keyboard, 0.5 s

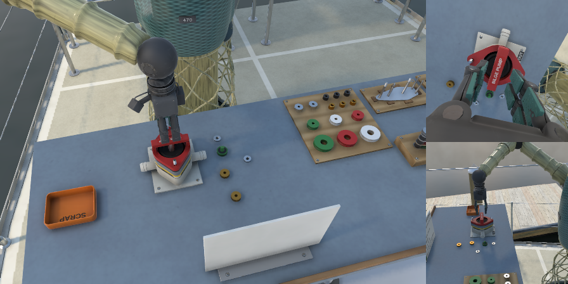R -121 707 605, 0 100 0, -24 0 97, 44. Base. Camera 879, 0 78 62, 100 0 0

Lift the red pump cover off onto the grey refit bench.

> a1 f32 e1
